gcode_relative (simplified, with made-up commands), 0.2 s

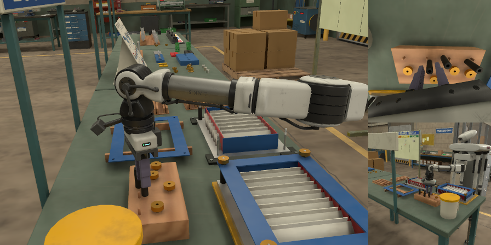R 912 27 95, 0 0 -100, 24 -97 0, 27. Base. Camera 897 719 488, -11 -93 -36, -99 13 -3

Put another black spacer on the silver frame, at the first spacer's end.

G91 G1 X0.1 Y-0.5 Z-3.0
